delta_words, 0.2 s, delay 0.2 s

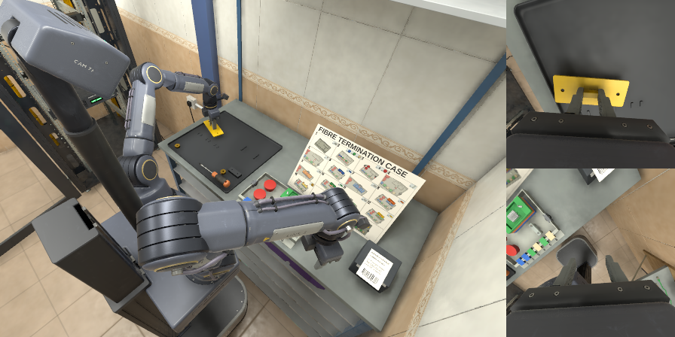R 176 649 263, 0 100 0, 27 0 -96, 56. L -193 859 1039, -1 100 -1, 49 0 -87, 27. Base. Camera 902, 2 76 65, 100 -2 0

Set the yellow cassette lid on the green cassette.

R right 0 tipaway 0 L right 32 up 59 near 39 ccw 2 close 9 B500500500
